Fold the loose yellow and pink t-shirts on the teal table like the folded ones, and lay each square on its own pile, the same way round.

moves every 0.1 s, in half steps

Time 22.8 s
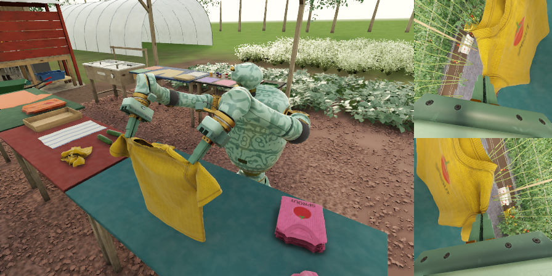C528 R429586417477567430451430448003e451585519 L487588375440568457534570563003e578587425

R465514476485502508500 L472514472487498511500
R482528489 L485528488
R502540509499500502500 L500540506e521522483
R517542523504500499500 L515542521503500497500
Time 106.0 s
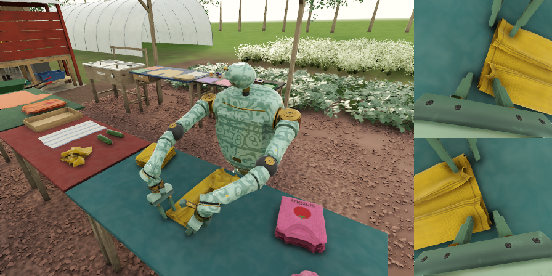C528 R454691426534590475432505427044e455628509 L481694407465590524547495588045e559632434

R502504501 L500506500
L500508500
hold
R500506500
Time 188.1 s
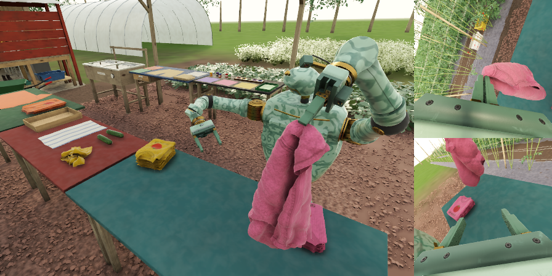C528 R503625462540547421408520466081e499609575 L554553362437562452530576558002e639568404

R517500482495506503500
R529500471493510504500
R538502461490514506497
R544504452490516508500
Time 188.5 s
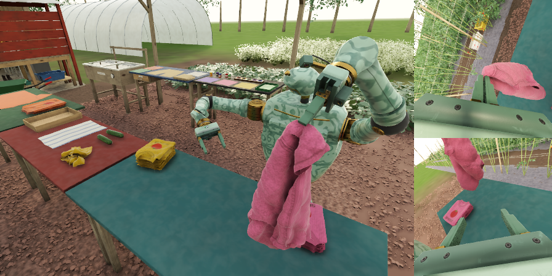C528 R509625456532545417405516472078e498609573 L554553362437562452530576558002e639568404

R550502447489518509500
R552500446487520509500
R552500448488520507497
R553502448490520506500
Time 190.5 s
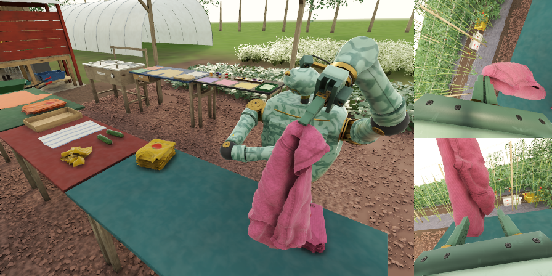C528 R563628399451509414413499550063e526640477 L554553362437562452530576558002e639568404

R522500481493510502497
R513500491496504501500
hold
R500500500500500500500
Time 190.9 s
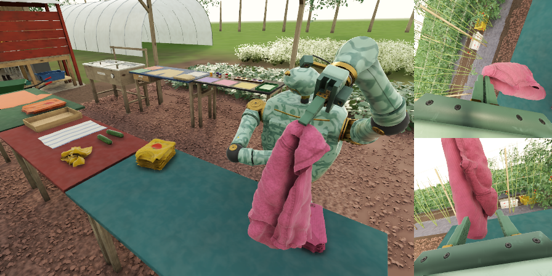C528 R566628396446505416416500554060e532641474 L554553362437562452530576558002e639568404

hold
hold
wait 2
R496500499
R493500496499502502497
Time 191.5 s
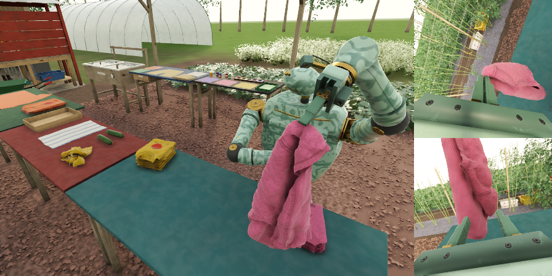C528 R566628395446505416416500554060e532640474 L554553362437562452530576558002e639568404

R488500491
R485502486498502501500
R482502483498502501500
R480502482498504501496
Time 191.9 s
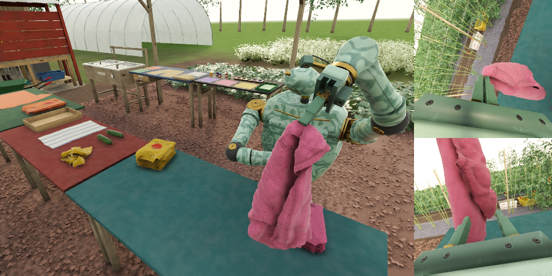C528 R562629392445504417417500555057e531639474 L554553362437562452530576558002e639568404

R478504482498504501500
R478504482495502503500e490482497
R480502482497502503500
R483502485498502501500
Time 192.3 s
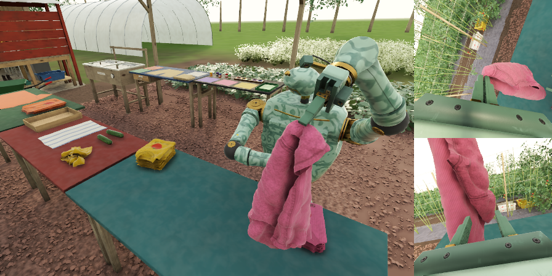C528 R557630388442501418418500558053e529636473 L554553362437562452530576558002e639568404

R489502489
R493500494500502500497
R497498497
R500500500
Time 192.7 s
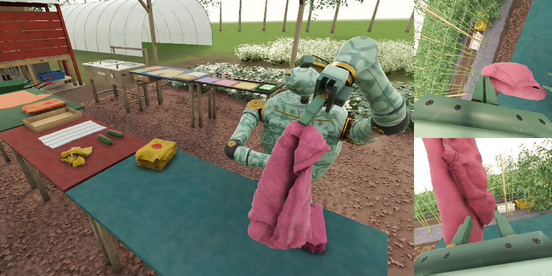C528 R555630386441500419419500559050e529635473 L554553362437562452530576558002e639568404

hold
hold
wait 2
R498498499500500500503
R495498496500500500508
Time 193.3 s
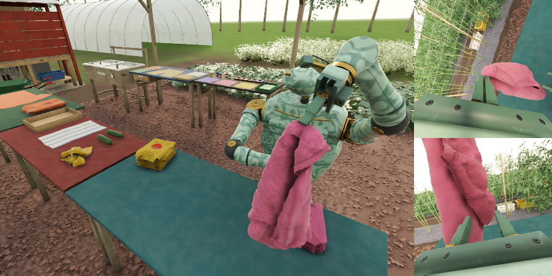C528 R555630386441500419419500559058e529635473 L554553362437562452530576558002e639568404

R491498494
R490498491500500500505
R488498491
R487500488
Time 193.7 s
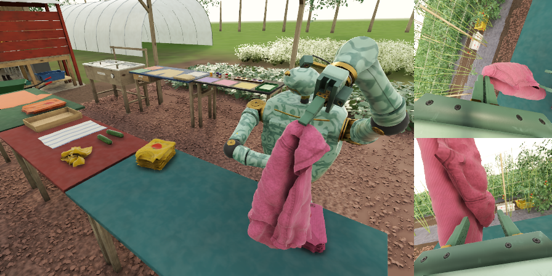C528 R553630384441500419419500559063e528634473 L554553362437562452530576558002e639568404

R487500486e494482498
R488498484
R488498484
R490500485500498500500
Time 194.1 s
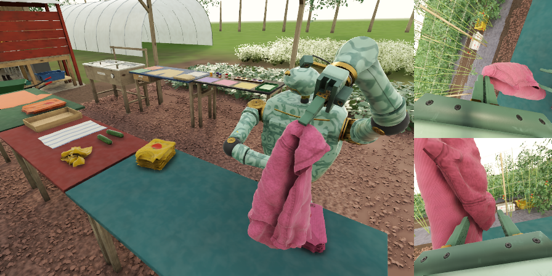C528 R550630380441500419419500559063e528631472 L554553362437562452530576558002e639568404

R488498484
R487498486
R490498485
R490498485
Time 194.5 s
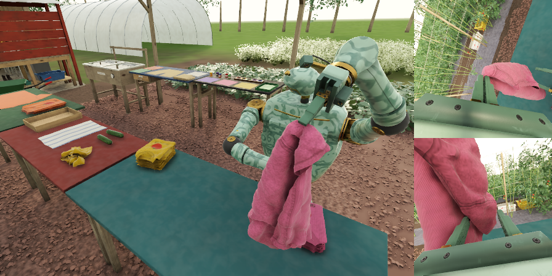C528 R547630376442500419419500558063e527629472 L554553362437562452530576558002e639568404

R490500485
R490500485
R491498487
R491498489e501488496
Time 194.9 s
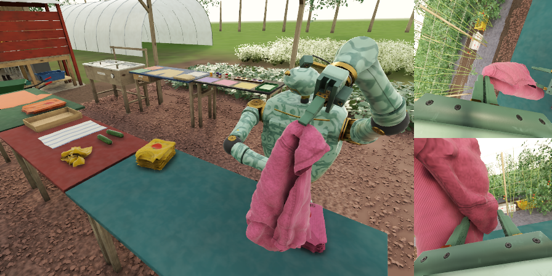C528 R545630373442500419419500558063e528628471 L554553362437562452530576558002e639568404

R494498490e501488496
R497498495
R501500498
R500498500
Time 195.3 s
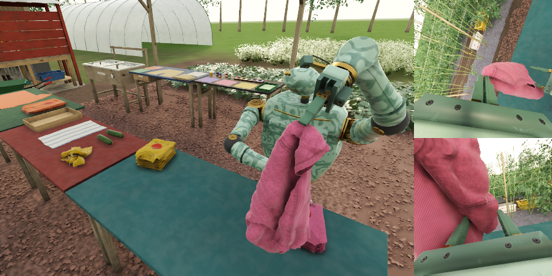C528 R544630371442500419419500558063e528626471 L554553362437562452530576558002e639568404

hold
hold
hold
hold
hold
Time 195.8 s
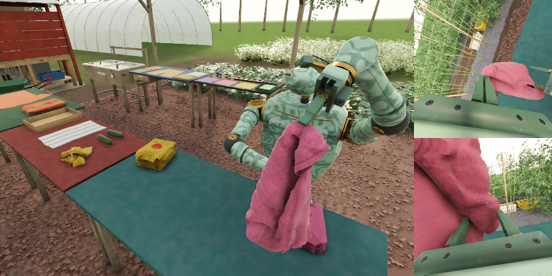C528 R544630371442500419419500558063e528626471 L554553362437562452530576558002e639568404

hold
hold
hold
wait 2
R499500498
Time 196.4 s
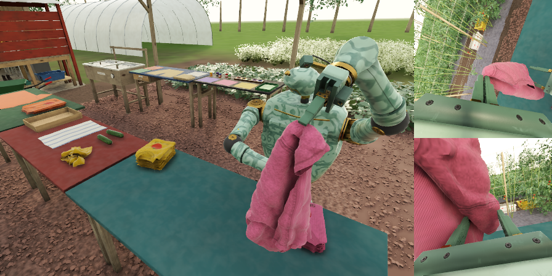C528 R544630371442500419419500558063e528626471 L554553362437562452530576558002e639568404

R495498495
R494498492
R494498492500500500493
R497498495
